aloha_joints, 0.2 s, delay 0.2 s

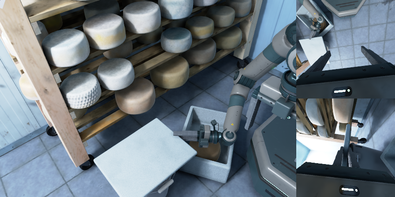R joints -12 31 -27 95 -74 -74 20, 485 -496 311, 71 -71 0, -1 0 -100, 20. L joints 109 7 -86 88 109 -96 83, 549 -68 754, 0 0 -100, 0 100 0, 128. Torso joints 311. Camera 1007 44 1271, -42 -60 -68, -78 62 -7
[1.899, 0.123, -1.505, 1.543, 1.895, -1.682, 1.450, 1.00, -0.203, 0.532, -0.471, 1.664, -1.291, -1.284, 0.340, 0.15, 0.311]

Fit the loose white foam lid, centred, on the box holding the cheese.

[1.899, 0.123, -1.505, 1.544, 1.895, -1.682, 1.450, 1.00, -0.224, 0.544, -0.469, 1.679, -1.300, -1.285, 0.360, 0.08, 0.311]
